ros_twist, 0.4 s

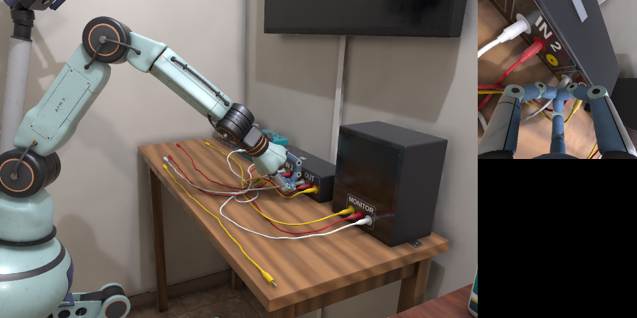R 627 -216 36, 68 -7 -73, 25 -91 32, 0, tips 0 -8 133, 4 3 131, -8 6 134. Base. Camera 44 -1046 436, 42 85 -31, 90 -44 1

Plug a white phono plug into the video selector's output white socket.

twist: {linear: {x: -0.001, y: 0.000, z: 0.001}, angular: {x: 0.00, y: 0.00, z: 0.00}}
gripper: {position: 0.000}
thumb: {thumb_x: 0.000, thumb_y: -0.042, thumb_z: 0.032}
index: {index_x: 0.047, index_y: 0.028, index_z: 0.050}
middle: {middle_x: -0.048, middle_y: 0.025, middle_z: 0.051}
cmd_vel: {linear: {x: 0.000, y: 0.000}, angular: {z: 0.000}}
